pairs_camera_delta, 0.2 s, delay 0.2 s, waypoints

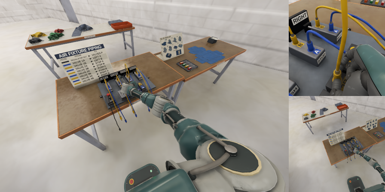R -135 -89 912, -38 17 91, 74 -53 41, 3, tips 16 35 106, 19 59 109, 7 45 63, -10 44 56, -20 38 54. Base. Head -23 50. Camera 1563, 0 -64 -77

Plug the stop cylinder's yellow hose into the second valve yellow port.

position x=+3 y=+14 z=+15 rotation rx=+0.0 ry=+0.7 rz=+0.1 grip=-3 thumb thumb_x=+5 thumb_y=+25 thumb_z=-17 index index_x=+5 index_y=-26 index_z=-21 middle middle_x=+0 middle_y=-1 middle_z=+1 ring ring_x=+0 ring_y=+0 ring_z=+0 little little_x=+1 little_y=+0 little_z=+1 | base forward=+0 left=+0 turn_left=+0.0 | head pan=+0.1 tilt=-0.1
